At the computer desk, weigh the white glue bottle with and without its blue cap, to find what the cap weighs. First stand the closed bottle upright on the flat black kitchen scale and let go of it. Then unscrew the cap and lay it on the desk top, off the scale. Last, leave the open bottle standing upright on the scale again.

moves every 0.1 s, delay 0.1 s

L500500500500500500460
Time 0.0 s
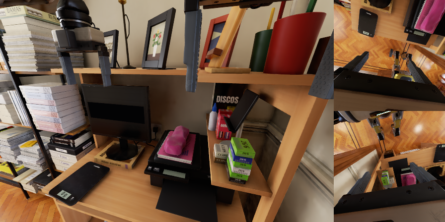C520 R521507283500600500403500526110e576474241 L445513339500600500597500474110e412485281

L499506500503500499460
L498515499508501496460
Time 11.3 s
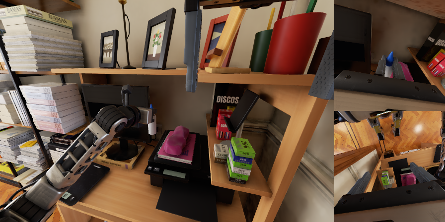C520 R521507283500600500403500526110e576474241 L485545376539521590592500460018e416583297

L452537504500486500500
L452536503500487500500
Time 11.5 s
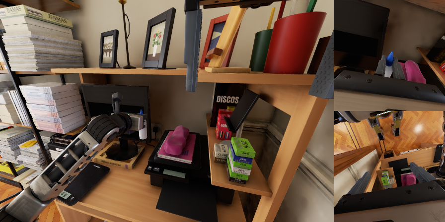C520 R522507283500600500403500526110e576474241 L471553377527521594596500472018e410585290

L451535501500487500500
L451535500500486500500
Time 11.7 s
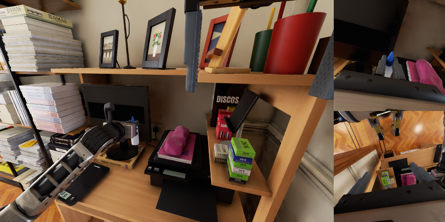C520 R521507283500600500403500526110e576474241 L461561377518520596598500481018e406588283

L451534499500486500500
L451533499500486500500
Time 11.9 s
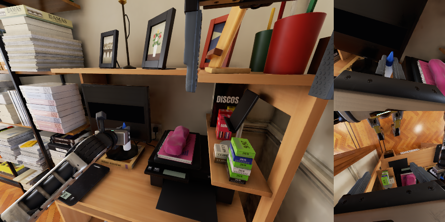C520 R521507283500600500403500526110e576474241 L453566377511520597599500489018e403591276

L451533498500487500500
L451534497499486500500e498509475
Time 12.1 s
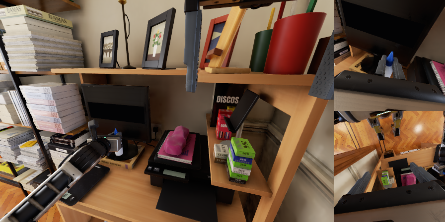C520 R521507283500600500403500526110e576474241 L440575377499520598600499501018e402593270

L451533497500486500500
L451533497500486500500
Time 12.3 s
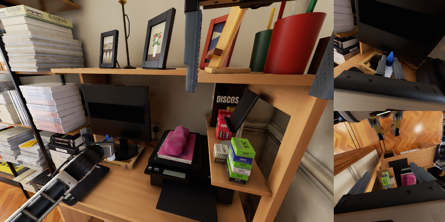C520 R521507283500600500403500526110e576474241 L432581377492521598600499508018e401595264

L451533496500486500500
L453532496500487500500
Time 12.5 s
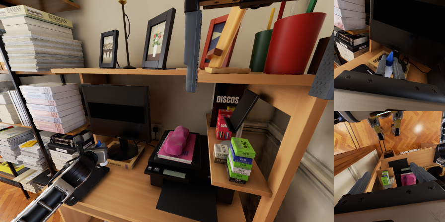C520 R521507283500600500403500526110e576474241 L419590376479521596598499521018e402598259

L458529497500489501500e508508490
L465524497500490500500e507506494
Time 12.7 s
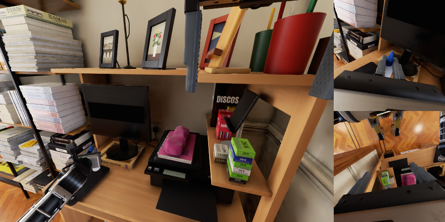C520 R521507283500600500403500526110e576474241 L411595375472521594596499528018e404600256

L473518497500492500500
L481513498500494500500
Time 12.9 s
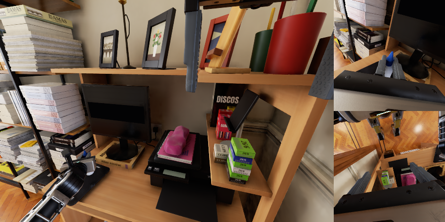C520 R522507283500600500403500526110e576474241 L400602375463520591593500537018e406601255

L489507499
hold
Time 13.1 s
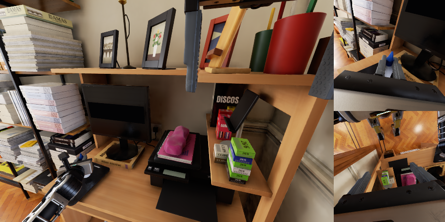C520 R521507283500600500403500526110e576474241 L396605374459521589591500542018e407602254

hold
hold
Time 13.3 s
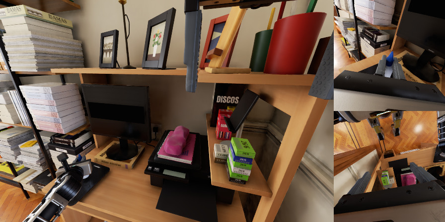C520 R521507283500600500403500526110e576474241 L395606374459520589591500542018e407602254

hold
R498501510500500500460 L500504500
R495503519499502500460 L500508500
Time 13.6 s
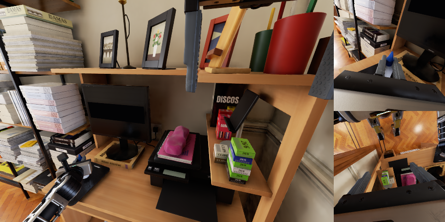C520 R521507283500600500403500526110e576474241 L395606374459521589591500542018e407602254

R485507518495511500466 L500509501
R473510511491521500500 L500507500
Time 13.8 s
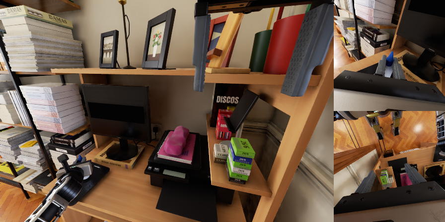C520 R520507287500600500404500527070e574474244 L395608374459521589591500542018e408603254

R462514504489530501500e465500514 L500505500
R456519499487535503500e469501511 L500504500
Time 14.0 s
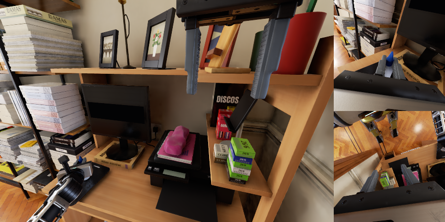C520 R517509289500600495407501536064e568474248 L395609374459520589591500542018e409603254

R454525495488536508500e482502507 L500501500
R454531493489536512500e497502504 L500500500500500500518
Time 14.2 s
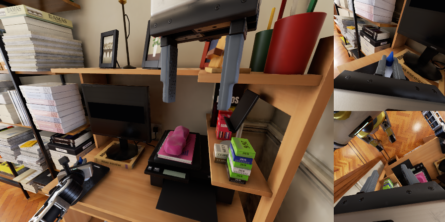C520 R508512289497599487418505557064e561475250 L395610374459521589591500542018e410604254

R458534489489535517500e511501499
R462535487489534521500e522500496 L500500500
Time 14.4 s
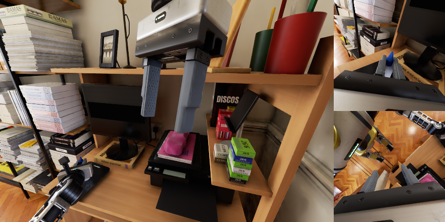C520 R496520288482596479441506580064e559475251 L395610374459521589591500542020e410604254

R469533490489534521500e525501496
R473531493488532520500e523504499 L501499498
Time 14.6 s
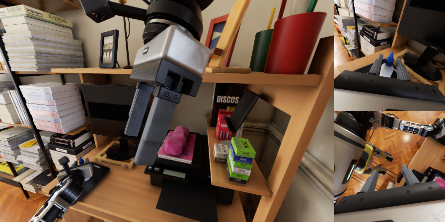C520 R487527285463590479462506592064e563475251 L395610374459520589591500542036e410604254

R475536495491525522500e524511509 L503492494
R476542495496518524500 L505485489498500502500
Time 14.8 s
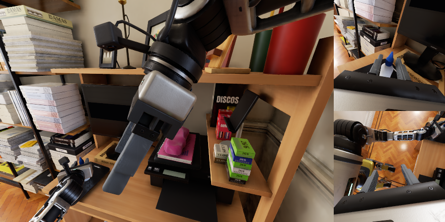C520 R483532284450584481479509597064e567476251 L395610374459520589591500542036e410604254

R479546497500514525500 L508483485492499510500
R480546499502512525500 L509485485485497519500
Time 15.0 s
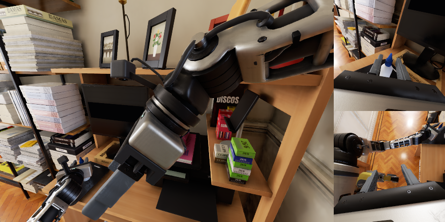C520 R477541283434574486494513599064e573480255 L396608373459521589591500542036e408603252

R483542502503513523500 L506490488479497523500e482486513
R487538504504514521500 L501494490475498524500
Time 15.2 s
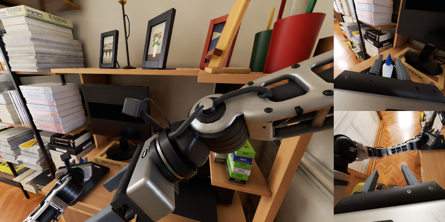C520 R471553283418557495503513599064e578490265 L398604368454524585589517543036e405601252

R490535508504514520500 L499496492474500524500
R492533513503515519500 L499497495473502521500
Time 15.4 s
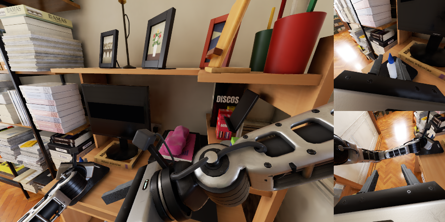C520 R468562284411544505511512599064e582506275 L399602366448530580583540539036e401597256

R494533516502516517500 L498498497471504519500
R492537519502515514500 L496498499468509518500
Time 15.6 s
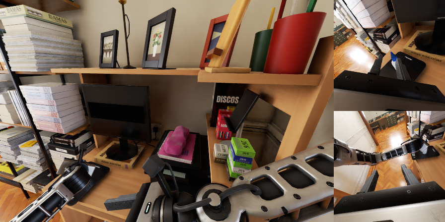C520 R467567285407534513518512598064e586527281 L399602365444535575577556531036e398594260

R489541524503513511500 L494499500464513518500
R488544528502512507500e487572488 L493500502462518516500
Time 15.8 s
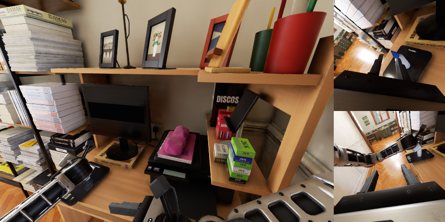C520 R465576290406521527530513594064e586547282 L398601364442545568567574508036e395589265

R490545530501513505500e484561484 L494499504462522514500
R493544532502513504500e484554480 L494498505463526511500
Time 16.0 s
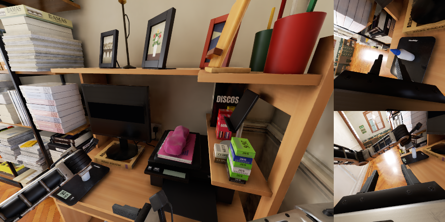C520 R462586296408515536538513592064e584563279 L396601365443556560556580479036e392583270

R496543534503512502500 L495498505464529509500
R497537539502510499500 L495497506467532507500
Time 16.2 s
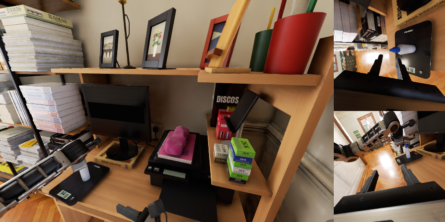C520 R461595303411511545546514588064e580575275 L395601366448567553542574448036e389576274

R495529544502509497500 L495496507469534506500
R495523544503508496500 L496496507472537504500
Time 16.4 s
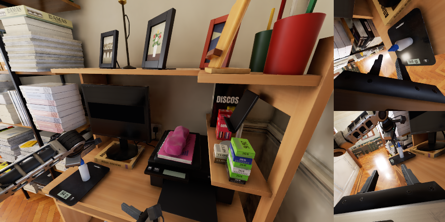C520 R460604311415511552553512584064e576583272 L394600367456577546524559423036e388571278

R498522537504506495500 L498496507474539502500
R501519528504505495500 L499496506476540501500
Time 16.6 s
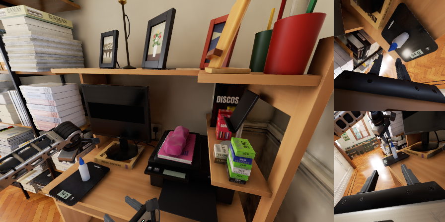C520 R459609321419512557558508581064e571586271 L393600369464585539499542409036e388567281

R503515521504504495500 L500497506477541500500
R502509512 L503498505479541498500
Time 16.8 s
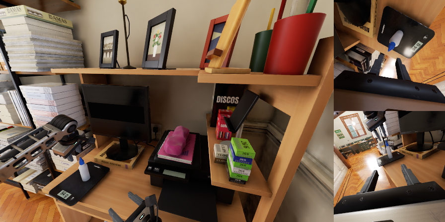C520 R459613326421513560560505580064e568587271 L393599370472590534479529407036e389564284

L506500505482541496500
L507501504484538495500
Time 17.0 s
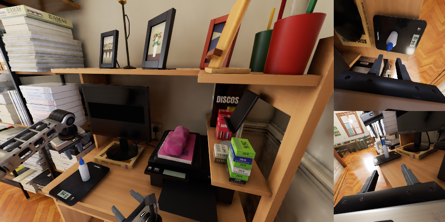C520 R459616330423514562562500578064e566588271 L393598371484596523445511417036e392563289

R500500500 L507501502486533495500
L506500500488526496500
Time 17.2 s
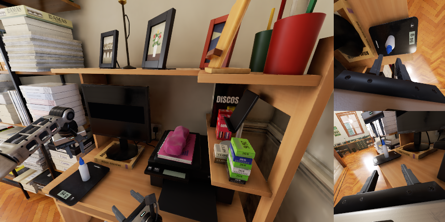C520 R459616330423514562562500578064e566588271 L394598372493599514424504435036e396561294

L504500499490519498500
L502500499494511499500
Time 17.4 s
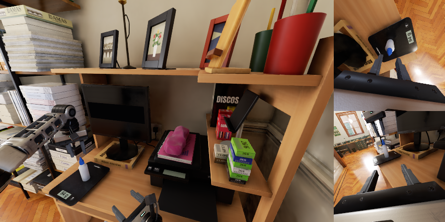C520 R459616330423514562563500578064e566588271 L396599372499600506413502451036e400559298

hold
L499501500500501500500
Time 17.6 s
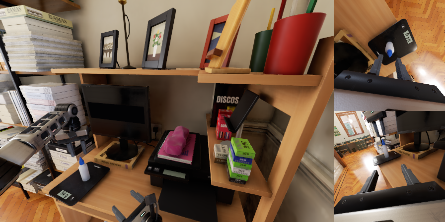C520 R459616330423514562563500578064e566588271 L396598372500600501409500459036e402557301

hold
hold
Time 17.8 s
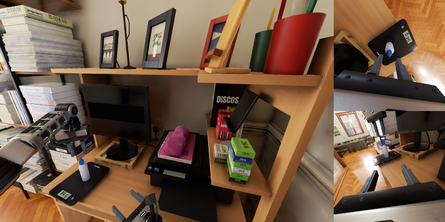C520 R459616330423514562563500578064e566588271 L396599372500600500408500460036e402557301

L500507501500501500500
L499515501500502500500
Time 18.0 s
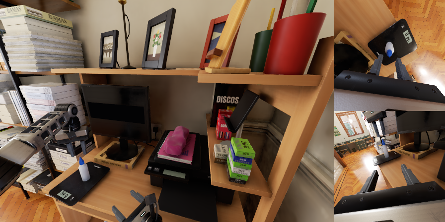C520 R459616330423514562563500578064e566588271 L396599372500600500408500460036e402557301

L499520501500502500500
L499520501500502500500
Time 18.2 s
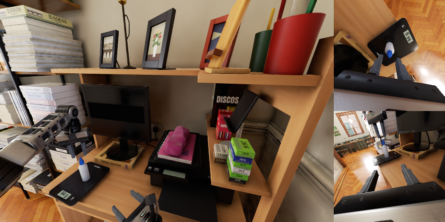C520 R459616330423514562562500578064e566588271 L396602372500600500408500462036e403558301

L500516501500502500500
L500513500
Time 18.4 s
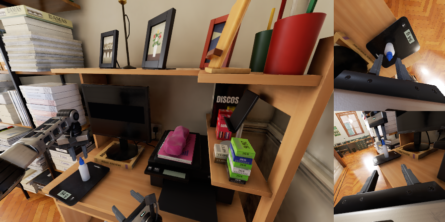C520 R459616330423514562562500578064e566588271 L396606372500600500407500463036e403559301

L499511500
L500510500
